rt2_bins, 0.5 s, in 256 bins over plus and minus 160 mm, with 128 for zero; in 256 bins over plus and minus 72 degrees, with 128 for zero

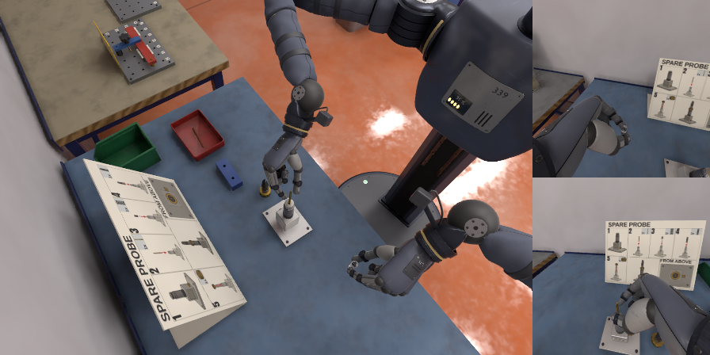R 506 -153 1007, 16 60 -79, 97 -26 -1, 6, tips 15 32 124, 15 62 125, 7 44 72, -9 40 65, -21 39 59. L 535 67 1054, 24 -56 -79, -92 -40 0, 2, tips 15 -35 124, 16 -58 125, 7 -45 63, -10 -43 56, -22 -42 51. Base. Camera 768 80 1723, -30 -37 -88, -76 65 -1

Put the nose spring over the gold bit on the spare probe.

0 123 99 146 119 127 139 239 128 128 128 128 128 128 128 128 129 128 128 128 128 128 128 128 127 128 128 128 128 255 128 128 128 128 128 128 128 128 128 128 128 128 128 128 128 128 128 128
